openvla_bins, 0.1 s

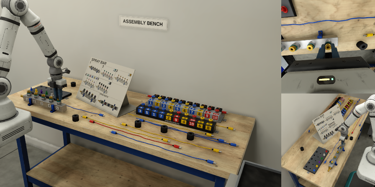R -495 24 1653, -2 93 37, 88 19 -44, 20. Base. Camera 741, 1 -93 -38

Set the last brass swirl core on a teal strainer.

128 129 129 128 128 128 24 128 128 128
